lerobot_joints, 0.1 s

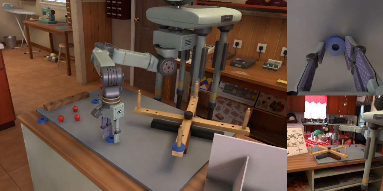R joints 24 104 -90 89 -76 90 60, 744 200 32, 0 0 -100, 8 -100 0, 39. Torso joints 618. Base. Camera 1207 828 556, -64 -65 -41, -72 69 4
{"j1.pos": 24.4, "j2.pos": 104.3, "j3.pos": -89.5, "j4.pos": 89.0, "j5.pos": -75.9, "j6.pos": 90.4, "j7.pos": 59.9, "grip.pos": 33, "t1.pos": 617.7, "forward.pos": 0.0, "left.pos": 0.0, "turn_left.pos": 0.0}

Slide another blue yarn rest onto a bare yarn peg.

{"j1.pos": 24.2, "j2.pos": 105.1, "j3.pos": -88.8, "j4.pos": 88.7, "j5.pos": -75.1, "j6.pos": 91.2, "j7.pos": 60.1, "grip.pos": 25, "t1.pos": 617.7, "forward.pos": 0.1, "left.pos": 0.0, "turn_left.pos": 0.0}
